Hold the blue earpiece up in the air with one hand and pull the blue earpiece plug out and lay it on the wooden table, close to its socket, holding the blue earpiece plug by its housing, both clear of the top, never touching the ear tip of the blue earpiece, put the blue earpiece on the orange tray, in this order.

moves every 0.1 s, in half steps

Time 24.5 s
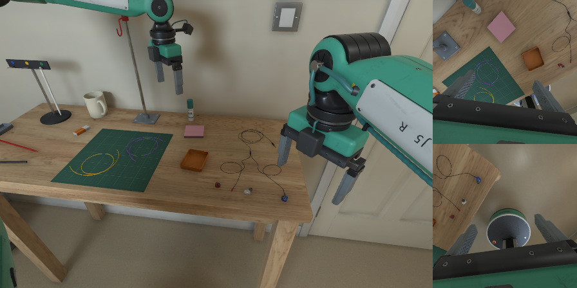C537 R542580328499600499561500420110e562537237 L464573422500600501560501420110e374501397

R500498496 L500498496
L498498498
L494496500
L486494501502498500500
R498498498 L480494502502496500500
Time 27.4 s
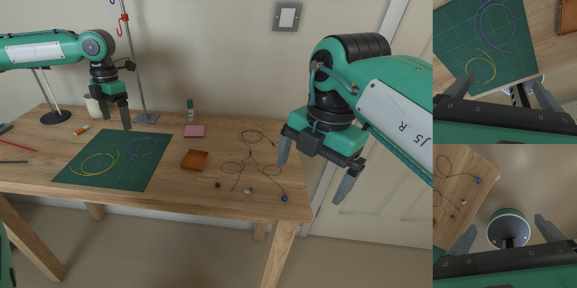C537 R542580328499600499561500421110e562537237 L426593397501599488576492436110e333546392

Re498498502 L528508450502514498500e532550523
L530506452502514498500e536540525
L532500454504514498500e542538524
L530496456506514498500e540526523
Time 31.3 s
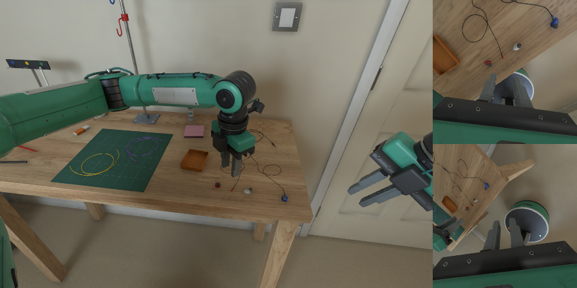C537 R566587323461589524561545434018e565554221 L512606361499600500556500417032e430567401

L604516478
R498498498500500500500 L604520480e588494449
L598528482
L586536483500500498500
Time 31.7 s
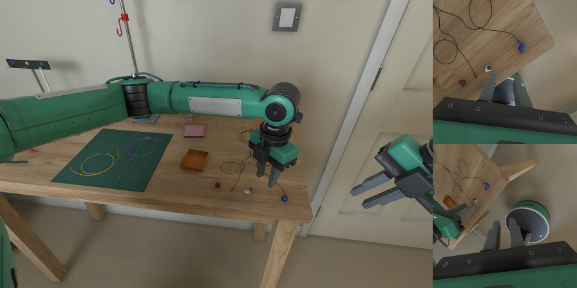C537 R567587323460588525561546435018e566554220 L535611356499600500556500417032e449567390

L567544487
L549544492
L532538497
L518526499
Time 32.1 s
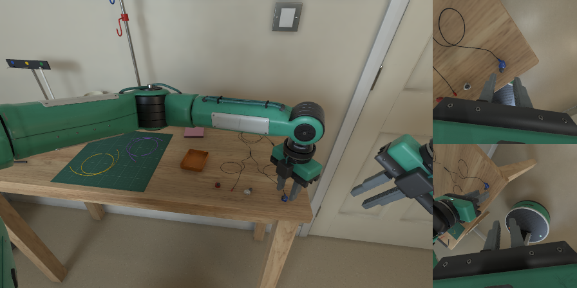C537 R567588323460588525561546435018e566554220 L547620354499600500556500417032e458570381

L506512500
hold
L498498500500500500500
L498498500
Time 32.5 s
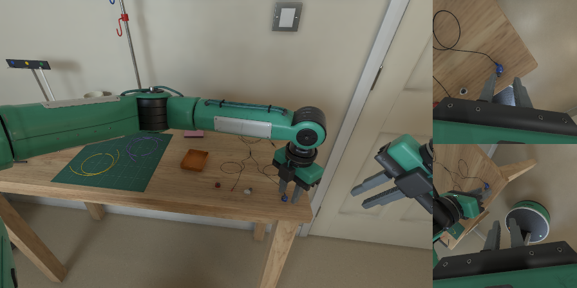C537 R567587323460588525561546435018e566554220 L548622354499600500556500417032e459571380

hold
hold
hold
R494496502 L496498504
L494498503
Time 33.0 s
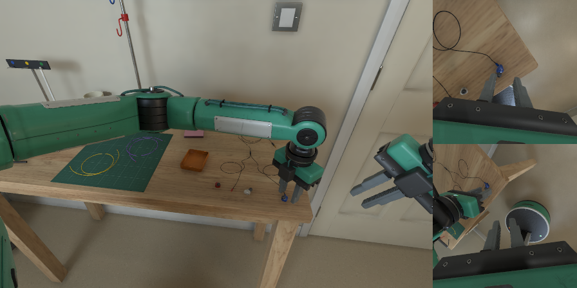C537 R567587323460588525561546435018e566554220 L548622354499600500556500417032e459571381

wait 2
L498498500
hold
L495504508
L491510515
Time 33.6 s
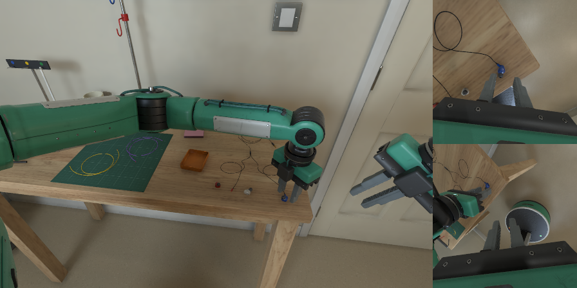C537 R567587323460588525561546435018e566554220 L547623355499600500556500417032e458571381

L491518515500500498500
L496524506
L496524500
L498518498
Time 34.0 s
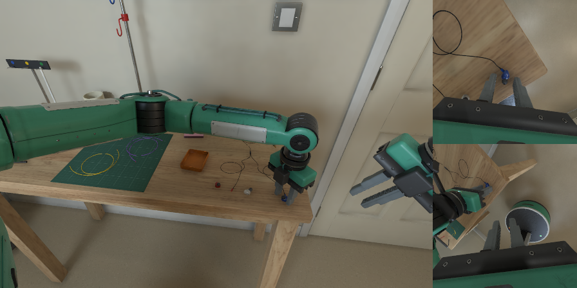C537 R567587323460588525561546435018e566554220 L546628357500600500556500417032e457574382

L498512500
L498508500
L498504500
hold
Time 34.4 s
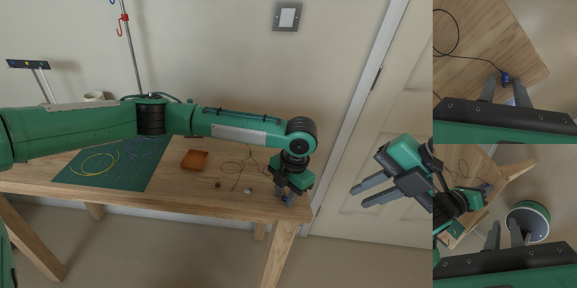C537 R567587323460588525561546435018e566554220 L547630357500600500556500417032e457575381

hold
L496498500500500500468
hold
L498498500
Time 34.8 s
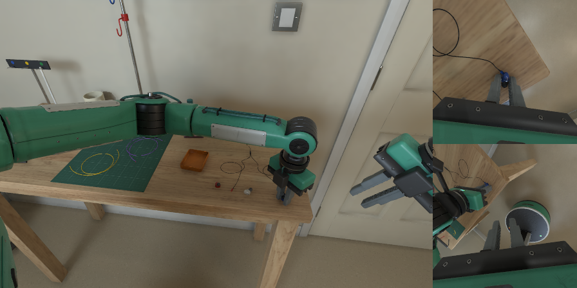C537 R567587323460588525561546435018e566554220 L546630357500600500556500417015e456575381

hold
hold
R497498508502500502500 L498488500
R497498518504500504500 L498474500498502498500
R496500530505500508500 L498466500495506492500
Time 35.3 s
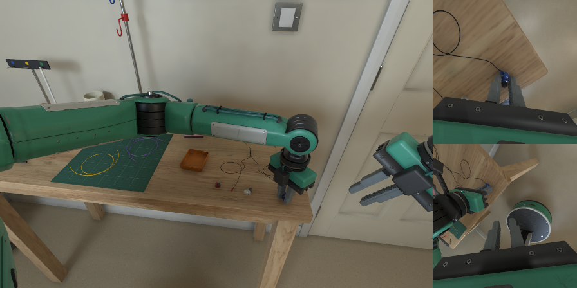C537 R567587325458587526560548436018e565555222 L547627357501600500555499417015e456574382

R495502540507500511500 L496466502491512485500e478492522
R496504544509500511500 L496470504488516481500
R496502544509500511500 L498474502484518479500
R496502544509498511500 L500476500484520477500
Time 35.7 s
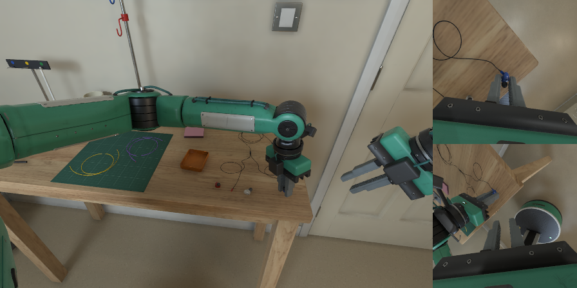C537 R566588334451582531556556439018e564558229 L547621357513599490545485412015e450574387

R496502546511498511500 L498474500484520477500
R496502544509500513500 L498472500484520477500
R497502542509500513500 L498470500484520477500
R495502542509500511500 L498470502486520477500
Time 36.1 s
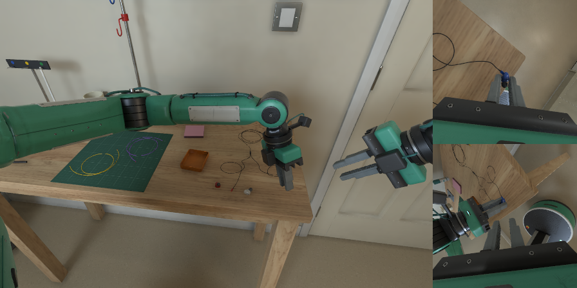C537 R566589343444575535551564443018e561561239 L547616357526594477529470409015e442577392

R493506540507500509500 L496470500486520477500
R489510533507500507500 L496472498484520477500
R486512527505500506500 L496472500484520477500
R482514523506500504500 L498472500486518479500
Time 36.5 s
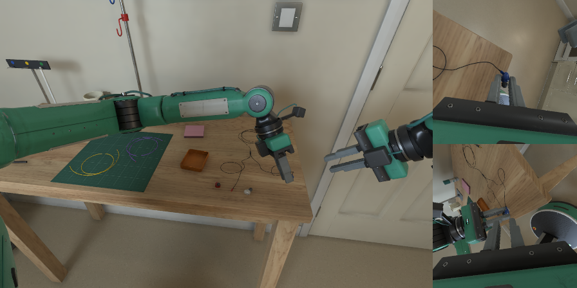C537 R564591352438569539546571447018e559563246 L546610357538583460506455411015e435581394

R480516520504500504500 L498476500488514481500
R477518516 L498482498491510485500e492508501
R475520514502500502500 L496486498495508492500
R475522512 L498490498496504496500
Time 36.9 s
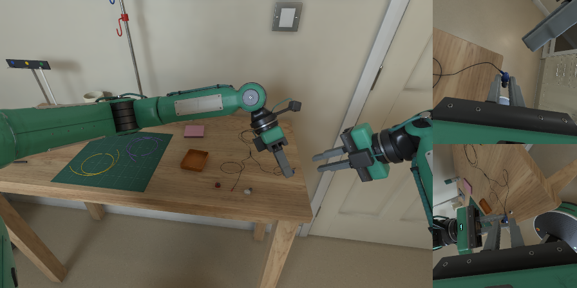C537 R559596356437566540544574449018e557567248 L546606358543576451493449414015e432583395

R475520512 L498496498498502498500
R477518512502500502500
R481516510
R485512507
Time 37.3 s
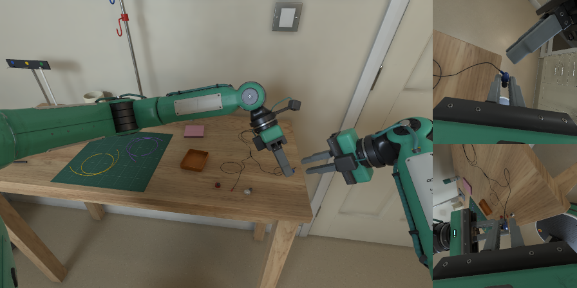C537 R555600359436565541544575450018e556570250 L546605357543575450491448415015e432584395

R488506503
R494502502
R496500500
hold
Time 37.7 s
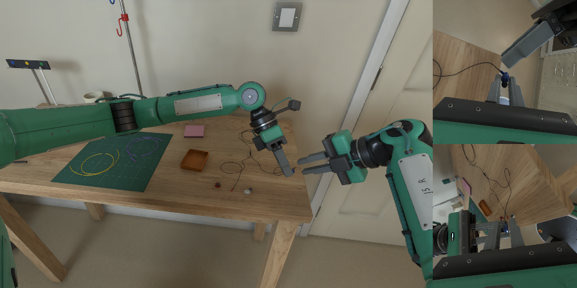C537 R554602360436565541544575450018e555571250 L546605357543575450491448415015e432584395

hold
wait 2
R500498496
R500498494 L500498496
hold
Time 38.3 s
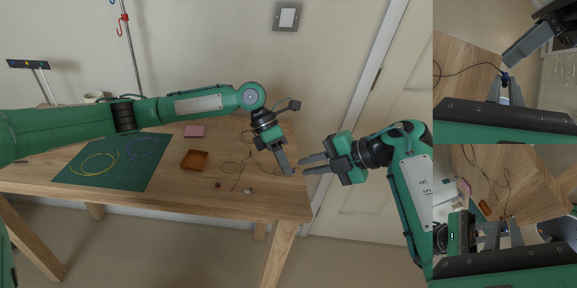C537 R554602360436565541544575450018e555571250 L546605357543575450491448415015e432584395

hold
hold
R490502499502502502500
R482506499
R482510501
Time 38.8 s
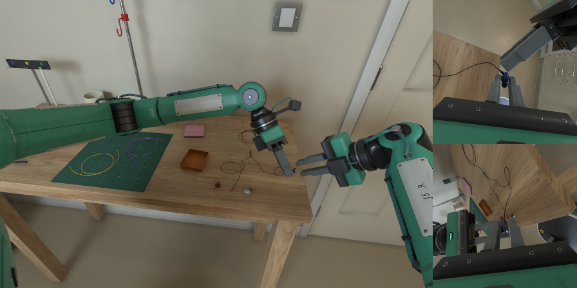C537 R552603360436564542542575450018e556572249 L546605357543575450491448415015e432584395

R486508505
R488506505
R492506503
hold
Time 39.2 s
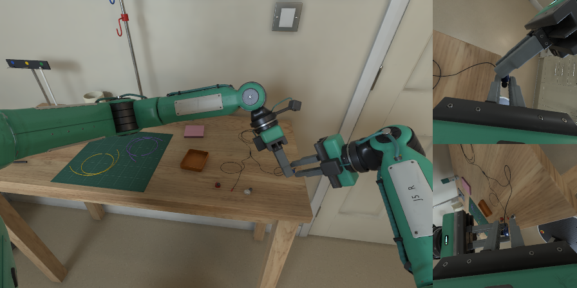C537 R550605361436564542542575450018e555573249 L546605357543575450491448415015e432584395

hold
R498498498
hold
R498498498500500500482
hold
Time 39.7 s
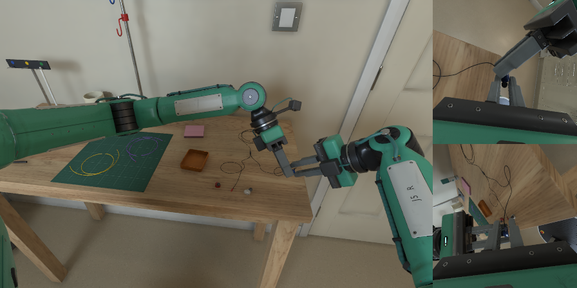C537 R550605361436564542542575450016e555574249 L546605357543575450491448415015e432584395

hold
hold
hold
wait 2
R500498500
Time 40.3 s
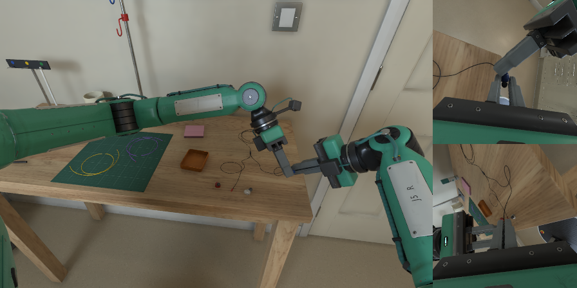C537 R550605361436564542542575450002e555573249 L546605357543575450491448415015e432584395

R502498502
R502498504
R504500504
R506500504
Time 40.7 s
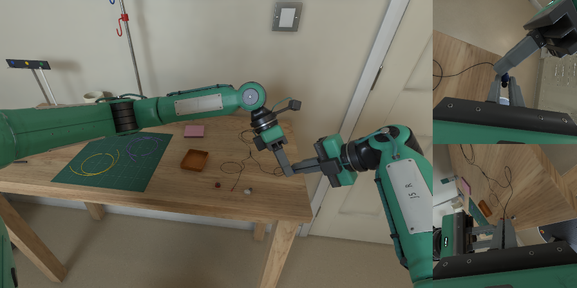C537 R550605362435564541542575450002e554573251 L547606358544575451492448415015e432584395

R505500506
R507500509
R509500511500502498500
hold
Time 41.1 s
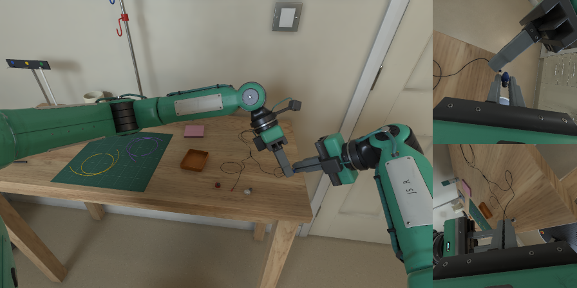C537 R551606363435564542542575450002e553573254 L546606357544575450491448415015e432584395

hold
hold
R504500504500500498500 L475502512506500504500
R507502511498498494500 L449506530513500511500
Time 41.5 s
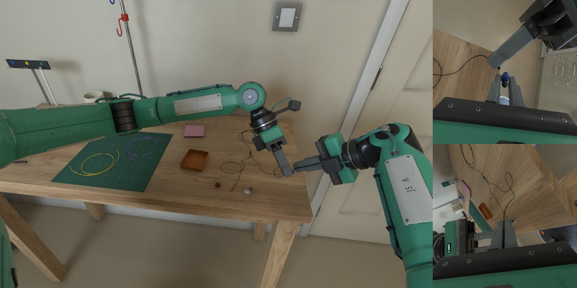C537 R552606364436564541543575449002e553572255 L545606358542576451492449414015e431583395

R495508516495494486500 L426508546519502514500
R481514516494492477500 L411510553523502518500
R471520514492492471500 L405512556522502520500e443470529
R465522511493490467500 L405512556522502520500
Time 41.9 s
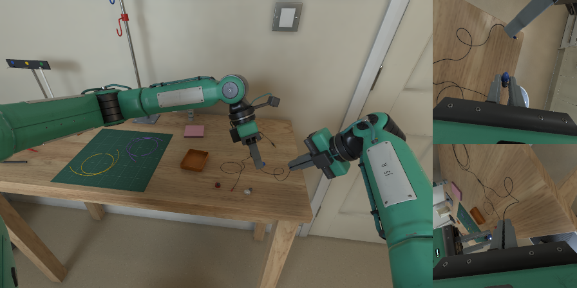C537 R549609368444575535556565449002e551569260 L527608369532587463497462407015e419578402

R461524511491488467500 L405512556524502520500
R463524513491490467500 L407512559524502520500
R463522513491490467500 L407510559524502520500
R463522511491488467500 L407510557524502520500
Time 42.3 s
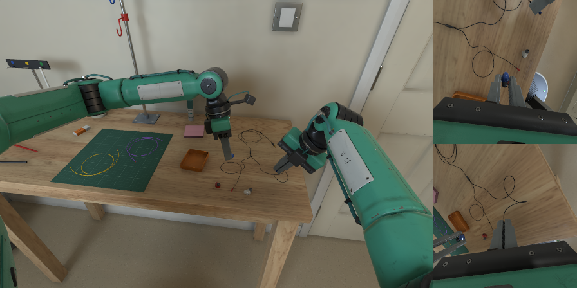C537 R541615371463589525574545451002e549565264 L506611382519596480500479402015e405573406

R463520511491488467500 L418508549521502518500
R465520511493490467500 L430506540517502515500
R465520511493490467500 L445504532515500513500e473482506
R467520511491490467500 L462502523511500509500
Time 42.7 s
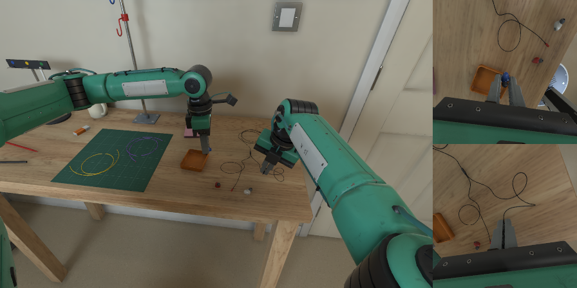C537 R534620374484597517587522455002e545560271 L490613392507599493500493400015e395569408

R467522511491490469500 L479500512
R471524510492490473500 L492500501
R482526505495494484500
R490526501499496492500
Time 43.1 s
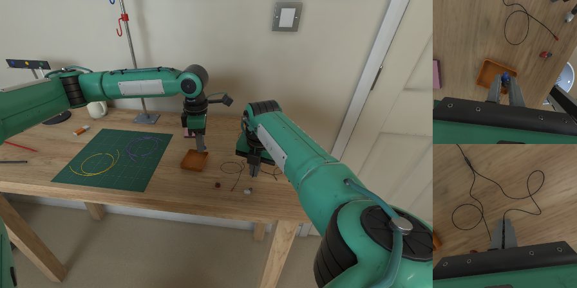C537 R528626377502599511592502461002e539559279 L487613394505600495500495400015e393568409

R496520498
R498514498500500498500
hold
R498500498500500500526
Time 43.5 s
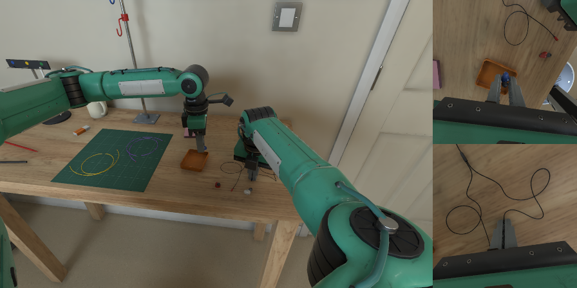C537 R527629377504599511592501461002e538560280 L488613394505600495500495400015e393568409

hold
hold
hold
hold
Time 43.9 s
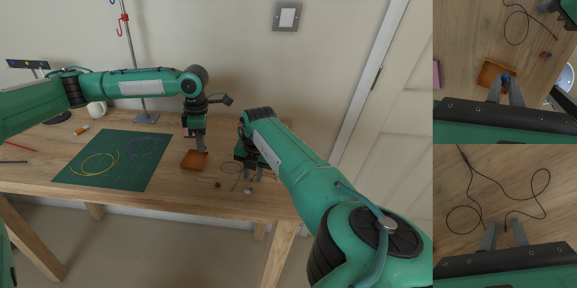C537 R527629377504599511592501461028e538560280 L488613394505600495500495400015e393568409

hold
hold
hold
L500496496
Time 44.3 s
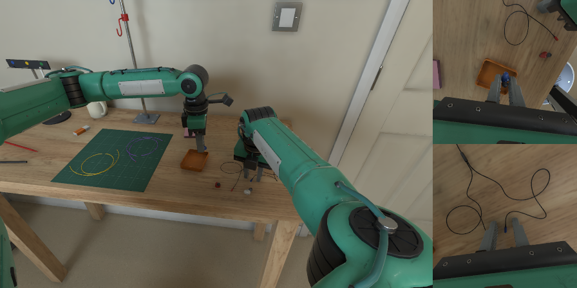C537 R527629377504599511592501461028e538560280 L488613394505600495500495400015e393568409

hold
hold
L500498498
hold
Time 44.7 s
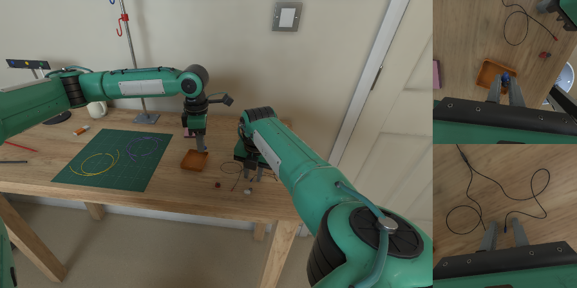C537 R527629377504599511592501461028e538560280 L488613394505600495500495400015e393568409

hold
R498480496 L488518503504500502500
R499460492 L475536510508500505500
R498442480 L471544514507500507500
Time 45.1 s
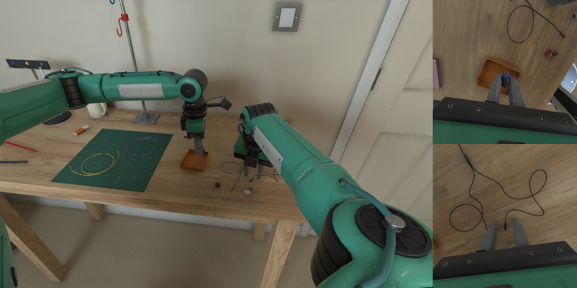C537 R527625377504599511592501461028e539558279 L485617395504600497500497400015e392569408

R497434466e524462478 L473542514507502507500
R498432448e535458463 L483538507
R495436433e542462451 L494530500
R495444433 L498522498
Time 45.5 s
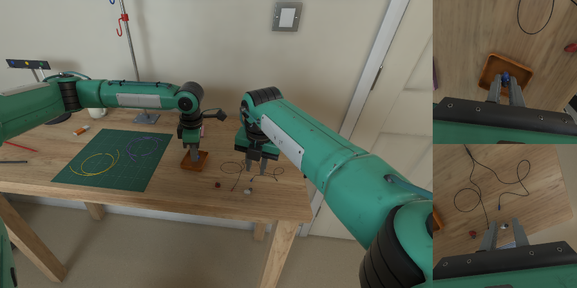C537 R526612367504599511592500461028e547549270 L482626397501600500499500400015e389572408

R497448444 L500512498
R496460452 L500510498
R497468462 L500504498
R498482478
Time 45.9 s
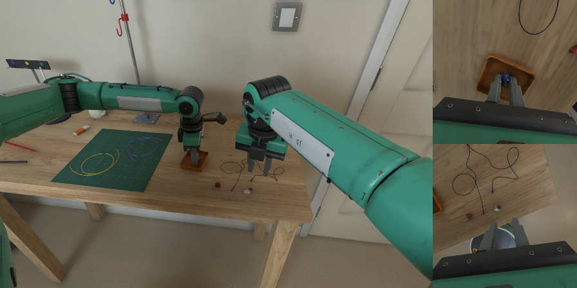C537 R526603357504599511592501461028e552544261 L482629397501600500499500400015e389573408

hold
hold
R500498498
hold
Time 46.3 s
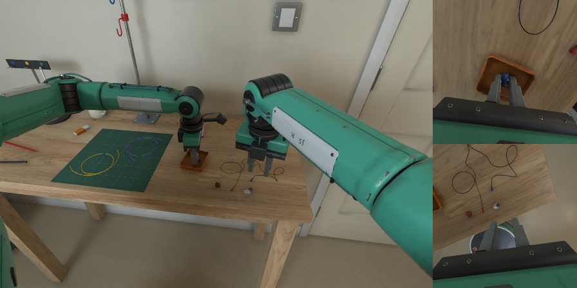C537 R526602356504599511592501461028e552543261 L482629397501600500499500400015e389573408

hold
R500498496
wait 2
L498498498502500500510
L498498498502500500505
L500496498
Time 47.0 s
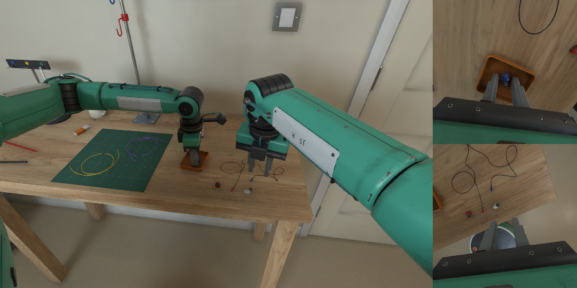C537 R526602356504599511592501461028e552543261 L482629397501600501499501400020e389573408

hold
L500498498500500500508
hold
hold
